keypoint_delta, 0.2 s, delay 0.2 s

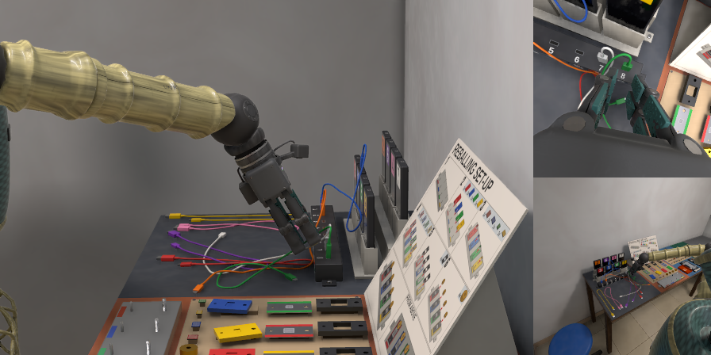R 48 448 1439, 48 88 1, 3 0 -100, 26. Base. Camera 521, -1 23 97, 100 3 0

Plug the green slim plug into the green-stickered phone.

R499477479450515518475515523 B500500500
